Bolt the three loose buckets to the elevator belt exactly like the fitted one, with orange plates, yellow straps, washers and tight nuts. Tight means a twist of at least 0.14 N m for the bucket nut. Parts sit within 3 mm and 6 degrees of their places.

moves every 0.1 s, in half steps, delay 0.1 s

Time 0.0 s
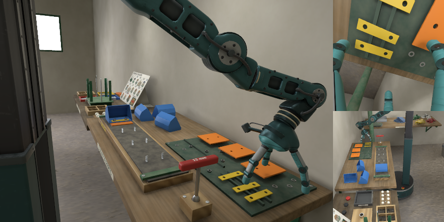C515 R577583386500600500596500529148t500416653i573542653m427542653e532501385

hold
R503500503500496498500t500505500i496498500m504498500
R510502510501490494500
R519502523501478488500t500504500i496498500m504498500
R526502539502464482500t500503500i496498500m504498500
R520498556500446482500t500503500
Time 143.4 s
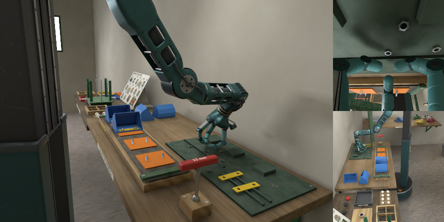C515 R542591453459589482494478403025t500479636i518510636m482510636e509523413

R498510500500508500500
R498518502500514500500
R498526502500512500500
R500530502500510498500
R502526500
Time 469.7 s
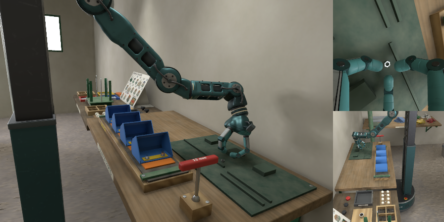C515 R558591434463590475415478547024t500479637i518510636m482510636e500525446

R490506498
R481516496
R479526495498502500500
R484530496
R492526500
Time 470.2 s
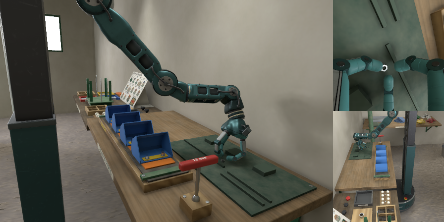C515 R554596433463589475415478548024t500479637i518510636m482510636e497528446

R498518500
R502508500
hold
hold
Rt500503500i498499500m501499501
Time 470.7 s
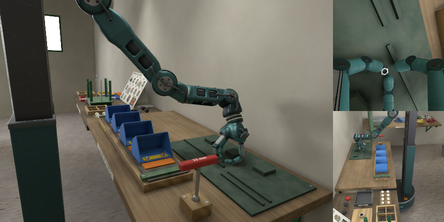C515 R554598433463590475415479548023t500480636i518510636m483510636e497528446

Rt500505500i496498500m504498501
hold
Rt500504500i496498500m504498500
R498504498t500501500i496498500m501499500
Rt500499500i496498500m499500500
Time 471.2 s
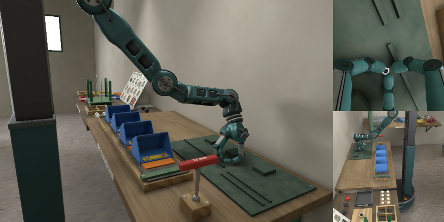C515 R554598434463590475415478548015t500485637i513508636m486508636e497528446

R498504498500500502500i496497500
Ri496497500
Ri496497500
Ri496497500
Rt500501500i499500499
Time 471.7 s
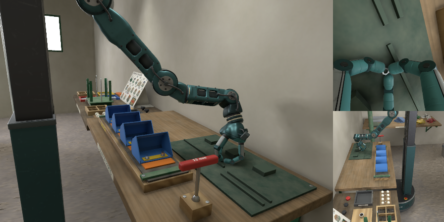C515 R554598434463590475415478548010t500484636i507504637m486508636e497527446

Rt500503499i498499498m503498499
Ri498499498
Ri498499498
hold
Rm504498498
hold
R498502498
R498494498
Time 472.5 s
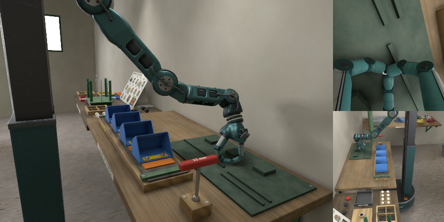C515 R554598434463590476415478548008t500485636i504502634m486508636e497527446

R498484498500504498500
R498474498507516489500t500502499i500500501m503499499
R497470495513532478500
R493474494522550466500
R494478492528564457500
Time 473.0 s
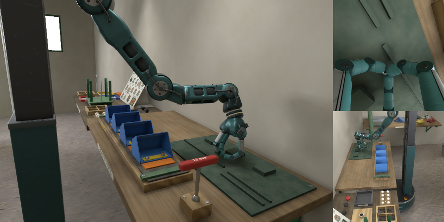C515 R554593433471595488422484561008t500485636i504503635m486508637e493531443

R492482492533572454500
R494484492535576453500
R493488494538578451500
R493490496539576454500
R493492496539576456500
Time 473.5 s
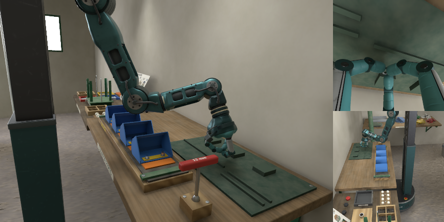C515 R553589432521595524472482594008t500485636i504503635m486508637e474542436

R493494496541578456500
R492496498543578456500
R494496499545578457500
R496496499544576459500
R496496499543574463500
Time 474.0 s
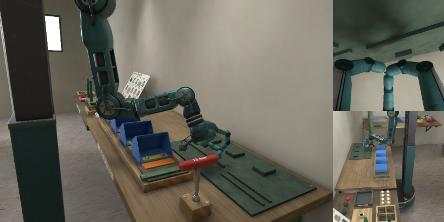C515 R553586432573565521524446581008t500485636i504503635m486508637e451548436

R496496501545572465500
R498496502545568465500
R498498500544566467500
R498498500544566469500
R500496502546568469500
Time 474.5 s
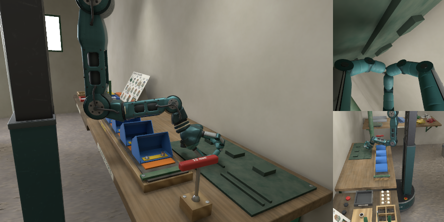C515 R552585431593535485538412528008t500485636i504503635m486508637e440549436

R500494502550568470500
R502494500552570471500
R502496500554572471500
R502496500556574472500m504498498
R500496498560574473500t500503499i499499499m505497497
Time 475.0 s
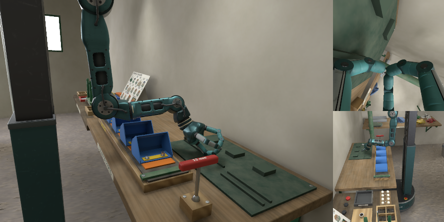C515 R552583430576528442508406466008t500485636i504503635m486508637e446549438

R500498498559574475500
R500500498561574475500
R501506496563574477500
R501512494563572477500
R501526496555564482500
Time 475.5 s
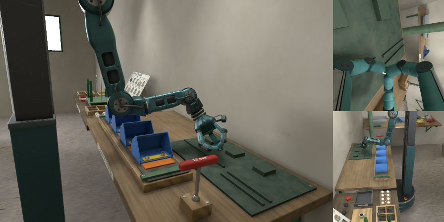C515 R551584429536555424452441435007t500485637i503502634m486508636e458547442

R501540496546552486500
R500542498529534490500
R498540500513514495500
R498528500504504499500i501500501m503498498
R498516500t500502498m502499498
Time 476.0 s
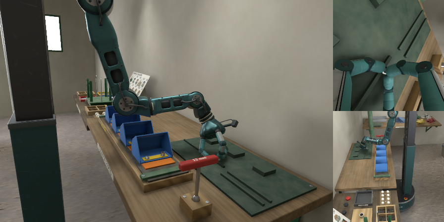C515 R551595429518573434426466442007t500485637i503502634m486508636e463546442

R500506500t500501499i501500500m501499499
Rt500499500m499500500
Rt500498500i501501499
Rt500497500i502501500m498501500
Rt500495500i508505501m495503500
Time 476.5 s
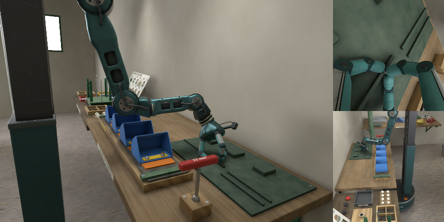C515 R551596429518573434426466442009t500483637i504503634m486508636e463546441

Rt500498500i511506502m497502500
Rm499500500
hold
hold
R500500498i501501501
R501500494
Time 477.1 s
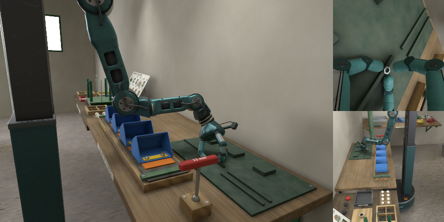C515 R551596429518573434426466442021t500481637i515509636m483510636e463546441

R501500494
R501500494
hold
hold
Rt500503500i497499500m502499500
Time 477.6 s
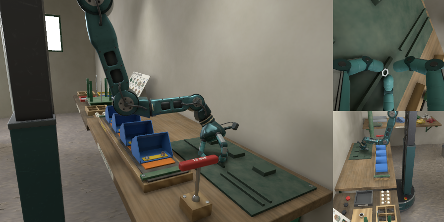C515 R551596427518573434426466442021t500481637i516509637m483510636e463546441

Rt500505500i496497500m504498500
Rt500505500i495497500m504498500
Rt500505500i495497500m504498500
Rt500499500i495497500m500500499
Ri495497499m500500499
Rt500499499i495497500
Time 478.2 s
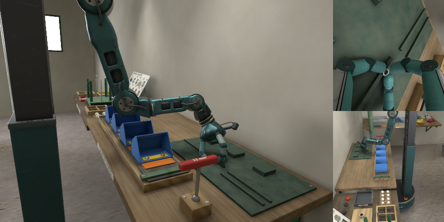C515 R551596427518573434426466442011t500486638i510506637m486508637e463546441

Rt500502498i499500499m501499499
Rt500504498i498499498m504498498
Rt500504498i498499497m505497497
hold
R500494500i498499498
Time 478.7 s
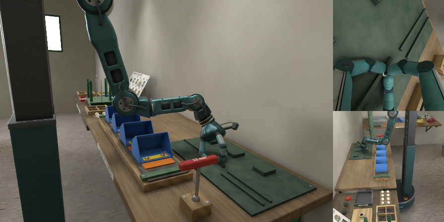C515 R551596427518573434426466442007t500486636i505503635m486508636e463546441

R500488500
R500490500
hold
hold
R500498500
R500490500e498490500
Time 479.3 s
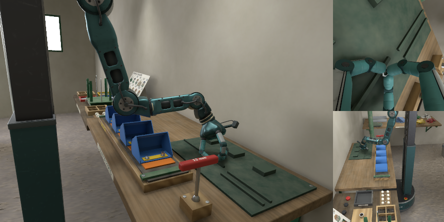C515 R551594427518573434426466442007t500486636i505503635m486508636e463546441

R500476500e498476500
R500460500e498464500
R500450500e500460500
R500452500e500458500
R500458500e500458500
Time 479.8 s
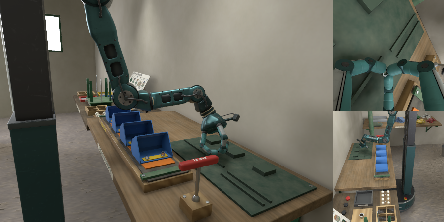C515 R551586427518573434426466442007t500486636i505503635m486508636e463539441

R500460500e498458500
R500462500e498458500
R500472500e498460500
hold
hold
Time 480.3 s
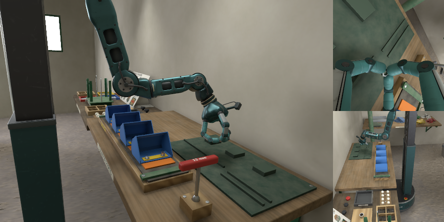C515 R551576427518573434426466442007t500486636i505503635m486508636e463528441

hold
hold
hold
R497494495493494503500
R496490491485486505500
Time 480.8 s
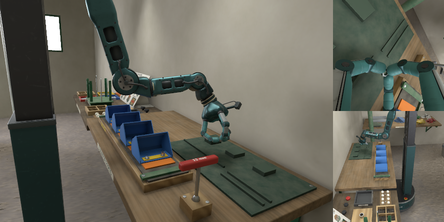C515 R551575427518573434426465442007t500486636i505503635m486508636e463527441

R494486482473474510500
R490480473459460517500
R487474468449448527500
R487470468441438532500t500502500i497500498m505498497
R488472473441432536500
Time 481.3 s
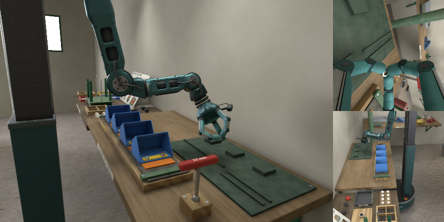C515 R549568420538548421463429440007t500486636i505503635m486508636e456529440

R487474476442432540500
R486478480445430543500
R487482487449430546500
R484488490452428549500i497500498m505498497
R481492494456428549500i497500498m506498497
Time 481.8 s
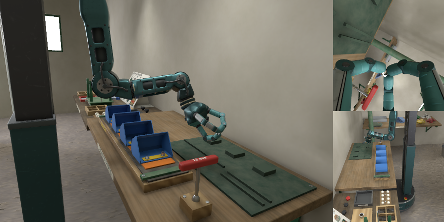C515 R546563416568533435522406474007t500486637i505503635m486508636e447530437

R476498497462430551500i497500498
R472502498466432552500i497500498
R467506499470432553500i497500498
R465508500471434553500i497500498
R459512501475434556500i497500498m505498496
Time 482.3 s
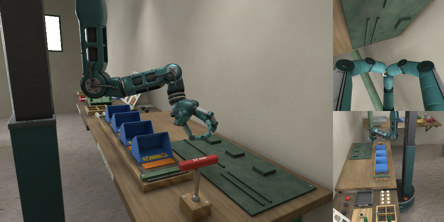C515 R539564416579555471562428532007t500486637i505503635m486508636e439530436

R453514500479434557500i497500498
R445514500485432558500i497500498
R439514498486432560500i497500499m505498497
R435512496490432563500i497500499m505498497
R430512494494432564500i497500499m505498497
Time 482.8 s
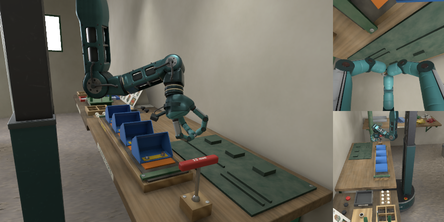C515 R523568416547588501553471580007t500486637i505503635m486508636e442530436

R426512493497432565500i497500498m505498497
R424510491501432566500i497500498m505498497
R425508485505432567500i497500498m505498497
R424510483508430565500i497500498m505498497
R421516486512434566500i497500498m505498497
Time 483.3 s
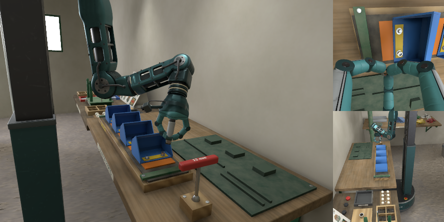C515 R501571413482597513505488599007t500486637i505503635m486508636e449530435

R418522490516442565500i497500498m505498497
R427530496518454555500i497500498m505498497
R442540501515466542500i497500498m505498497
R464538504509480525500i497500498m505498497
R482530506504492509500i497500498m505498497
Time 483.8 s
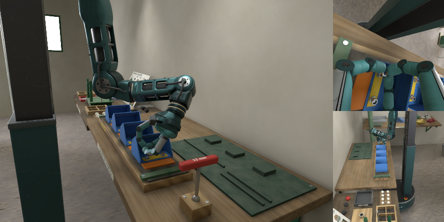C515 R480579412432573506472467590007t500486637i505503635m486508636e450530435

R493516505i497500498m505498497
R498506502i497500498m505498497
Ri497500498m505498497
Ri497500498m505498497
R502500500i497500498m505498497
R507502506i497500498m505498497
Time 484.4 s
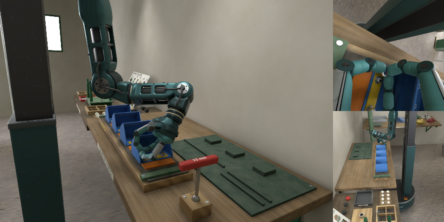C515 R480582412432573506471466590007t500486637i505503635m486508636e449530435

R511506513i497500498m505498497
R514510520i497500498m505498497
R514514520i497500498m505498497
R511516515i497500498m505498497
R506514510500500498500i497500498m505498497
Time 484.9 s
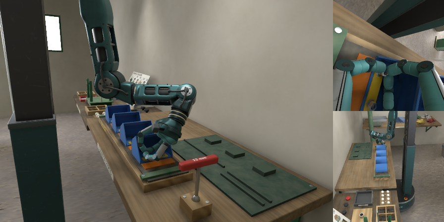C515 R483584416432573506471466590007t500486637i505503635m486508636e451530435

R501508504i497500498m505498497
Ri497500498m505498497
Ri497500498m505498497
R500500500i497500498m505498497
Ri497501498m505498497
R500502500i497501498m505498497
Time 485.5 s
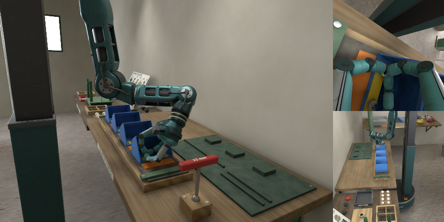C515 R483586417432573506471466590007t500486637i505503635m486508636e452530435

R500504502i497501498m506497497
R500506502i497501498m506497496
R500506500i497501498m505498496
R500506500i497500498m505498497
R500504500i499501500m504498497
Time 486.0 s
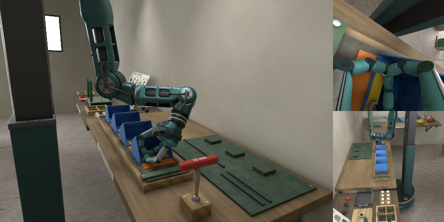C515 R483587417432573506471466590006t500486637i504502633m487508636e452530435

Rt500503498m505498497
Ri499499500m505498497
Rm505498497
Rm505498497
Rt500502499m504499498
Rt500501500i499500500m501500499
R500504502t500499500i501500500m499500500
Rt500499500i501501500m499501500
R502502500t500498500i502501500m498501500
R504500501t500497500i503502501m497501500
R504498501t500497500i503502501m497502500
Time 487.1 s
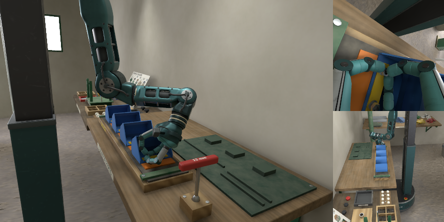C515 R483588417432573506471466590010t500483637i506503633m485509636e452530435

Rm499501500
R502494498t500500499i506504501
R508480494i506504502m502499500
R516466485i506503502
R528456469
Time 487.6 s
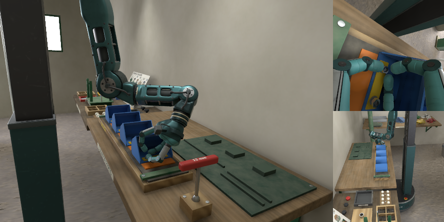C515 R485584416432573506471466590018t500482636i513507635m484509636e453530435

R540452452i502501501
R547470437
R548490433
R538502449
R524504468
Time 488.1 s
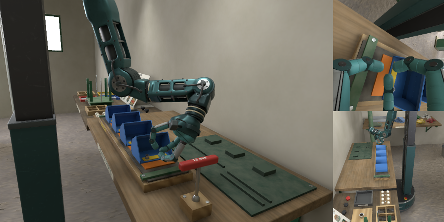C515 R497577401432573506471466590019t500482636i515509636m485509636e467526430

R509502486
hold
hold
hold
Rt500500501m499500501
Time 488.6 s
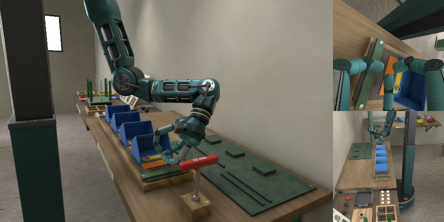C515 R498577399432573506471466590019t500482636i515509636m485509636e468526429

Rt500493507i507504507m493504507
Rt500476515i525514516m476514516
Rt500452517i541524517m459524517
Rt500447509i548528509m452528509
R500500500t500463501i532519501m467519501
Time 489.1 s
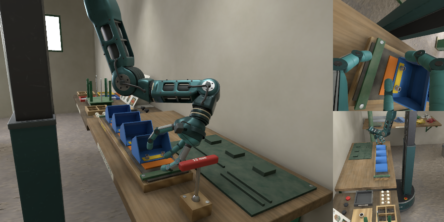C515 R498577399432573506471466590090t500446655i546526654m454527655e468526429

Rt500480497i519511497m481511497
hold
Rt500496499
Rt500497499
R500498500t500504500i499499500m502499499
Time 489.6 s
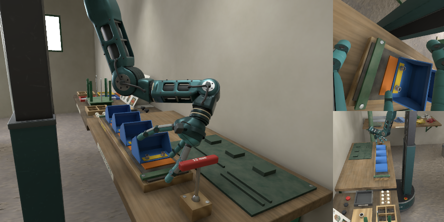C515 R498577399432573506471466590148t500416653i573542653m427542653e468526429

R503492497498498500500t500515500i493496500m507496499
R508482492497496497500t500513500i490494500m510494500
R516462485495494493500t500509500i491495500m510494500
R521442478492492490500t500505500i491495500m510494500
R527424473489490487500t500504500i491495500m509495500
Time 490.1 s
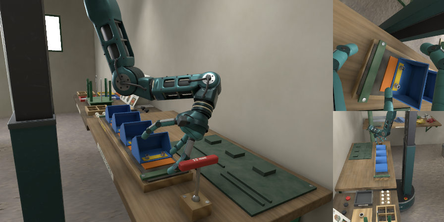C515 R501569396436577500466471589122t500431653i561535653m440534653e469526429

R529410470487490487500t500504500i491495500m510495500
R525414473488490489500t500506500i491495500m510494500
R519426480492492492500t500507500i491495500m510494500
R511448488t500508500i491495500m510494500
R505468495498498500500t500508500i491495500m510494500
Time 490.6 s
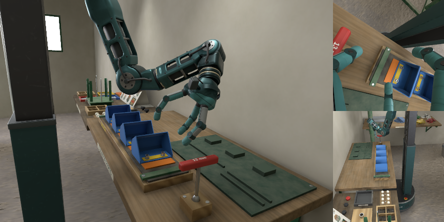C515 R507550389444582488457483589097t500439653i548528653m454527653e472524428

R500484498t500508500i490494500m510494500
Rt500508500i490494500m505497500
R500500500t500508500i495497500m505497500
Rt500511500i496497500
Rt500502499i496498499m504498499
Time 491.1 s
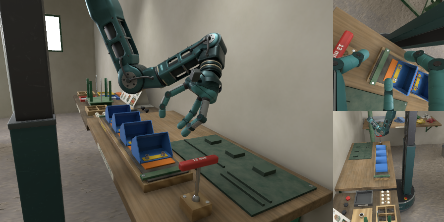C515 R507547389444582488456483588071t500452653i536521653m464521653e474523428

Rt500501499i498499499m501499499
Rt500505500 B497500505
Rt500505499i496498499m503498499 B491500516
Rt500501500i500500501m499500500 B484500529
Rt500501500i500500501m500500501 B478499540
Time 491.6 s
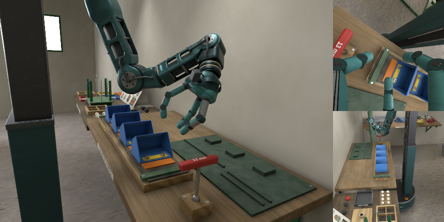C515 R507547390444582486454483587060t500459652i532519652m468519652e472523428

R494498499t500502501i502501501m498501501 B472499550
B467498558
R498500500t500501500 B463498566
R500500500 B459497572
R500500500 B457497574
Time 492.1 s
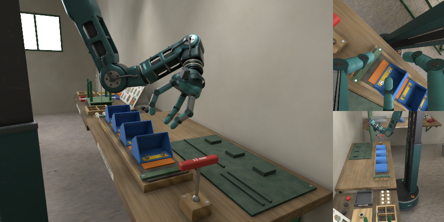C515 R498547399448582474436483575062t500461653i534519653m466520653e458523428

B456497577
B457497576
B458497575
B460497570
B463497565
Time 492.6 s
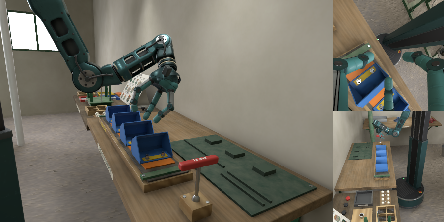C515 R484547408458582461417484554062t500461652i534520653m466520653e437523424

B467498557
B472498547
R502500500 B478499537
B484499527
B491499516
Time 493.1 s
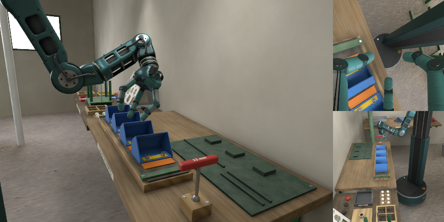C515 R473547410466582454409483537062t500461652i534520653m466520653e424523417

R504502501 B495499505
B490499496
R500500502 B477500490
R497498495 B463500483
B452500477
